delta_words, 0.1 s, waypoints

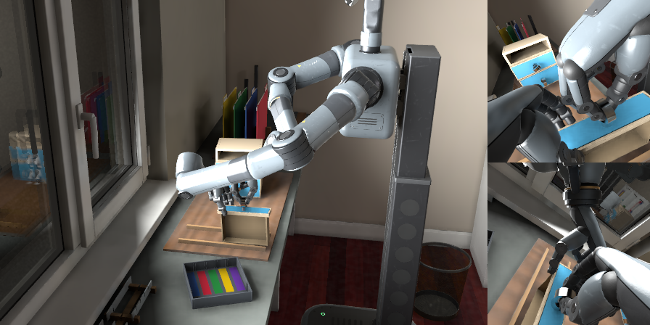R 7 804 1683, 0 100 0, -94 0 35, 2, tips 16 40 121, 24 54 123, 6 64 126, -14 43 56. L -51 835 1696, 35 93 -7, -22 1 -98, 35, tips 16 -20 124, 26 -71 124, 6 -72 124, -14 -43 57. Base. Camera 967, 0 37 93, 100 -1 0

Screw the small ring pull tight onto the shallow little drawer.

R up 2 away 1 ccw 11 open 18t500487501i501512500m500506498r500498505 L up 1 near 1 ccw 5 close 14t505462487i498518495m499519493r500500500 B500500500
